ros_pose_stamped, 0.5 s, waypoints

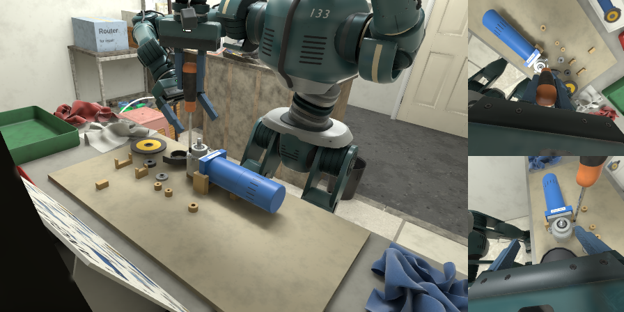R 347 -108 136, 0 77 -64, 100 1 0, 110. L 417 -60 252, 0 0 -100, 51 -86 0, 29. Base. Camera 875 406 438, -71 -52 -47, -62 78 7
right_pose: {position: {x: 0.3470, y: -0.1076, z: 0.1362}, orientation: {x: -0.638, y: -0.643, z: -0.299, w: 0.300}}
right_gripper: {position: 0.1100}
left_pose: {position: {x: 0.4174, y: -0.0600, z: 0.2524}, orientation: {x: -0.965, y: -0.262, z: -0.001, w: 0.002}}
left_gripper: {position: 0.0288}
base: {forward: 0.0000, left: 0.0000, turn_left: 0.000}

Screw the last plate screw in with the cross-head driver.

right_pose: {position: {x: 0.3470, y: -0.1076, z: 0.1362}, orientation: {x: -0.635, y: -0.646, z: -0.298, w: 0.302}}
left_pose: {position: {x: 0.4189, y: -0.0605, z: 0.2439}, orientation: {x: -0.970, y: -0.245, z: -0.001, w: 0.002}}
left_gripper: {position: 0.0000}
base: {forward: 0.0000, left: -0.0002, turn_left: 0.000}
